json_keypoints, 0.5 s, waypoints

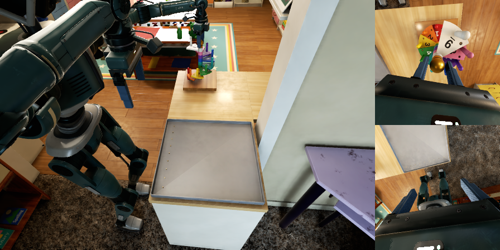R 332 -120 469, 0 0 -100, 0 -100 0, 110. L 472 583 259, 0 -1 -100, 28 96 -1, 42. Base. Camera 531 -547 801, -10 67 -74, 99 10 -4
{"right": {"points": [331.7, -119.6, 589.0, 331.7, -54.5, 469.0, 331.7, -184.5, 469.0]}, "left": {"points": [472.1, 584.3, 379.3, 480.4, 613.3, 259.1, 462.9, 553.6, 259.6]}, "base": [0.0, 0.0, 0.000]}

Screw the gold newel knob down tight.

{"right": {"points": [331.9, -119.7, 588.7, 331.8, -54.7, 468.7, 331.8, -184.7, 468.6]}, "left": {"points": [472.4, 584.1, 379.5, 471.8, 614.5, 259.4, 471.7, 552.3, 259.7]}, "base": [0.0, -0.2, 0.000]}
